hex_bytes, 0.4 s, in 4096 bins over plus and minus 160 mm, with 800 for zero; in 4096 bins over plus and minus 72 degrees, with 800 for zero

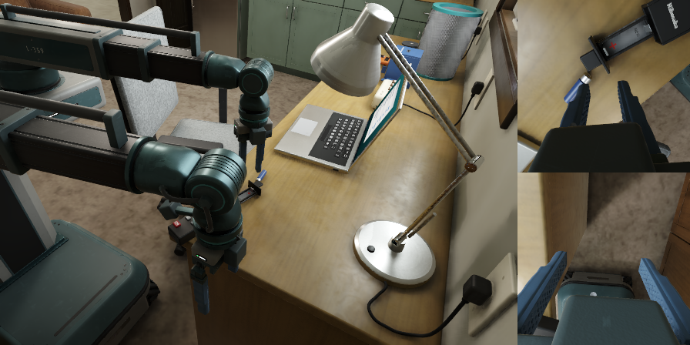R -35 509 309, 0 100 0, -48 0 -88, 80. L 12 509 637, 0 100 -1, -94 0 -34, 30. Camera 561, 4 63 77, 100 -6 0

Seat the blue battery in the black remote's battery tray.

8007FF80080080080000076869380180B803BD49FD
